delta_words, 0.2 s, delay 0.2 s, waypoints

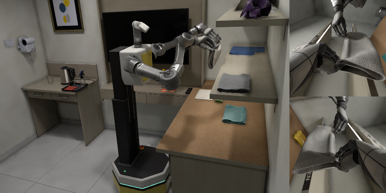R 456 376 1797, 78 61 -15, 47 -41 78, 3, tips 18 44 133, 26 66 136, 6 60 136, -11 56 131. L 545 361 2013, 66 61 -44, 22 41 89, 0, tips 18 -46 134, 24 -65 136, 7 -60 137, -11 -54 131. Base. Camera 887, -2 36 93, 100 7 0

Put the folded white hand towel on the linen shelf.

R right 30 up 14 away 18 tipaway 1 ccw 1 tipleft 4 close 3t504529486i497481493m500491495r500501500 L right 30 up 15 away 18 tipaway 2 tipleft 3 open 1t503470485i498519493m499513494r500500500 B500500500
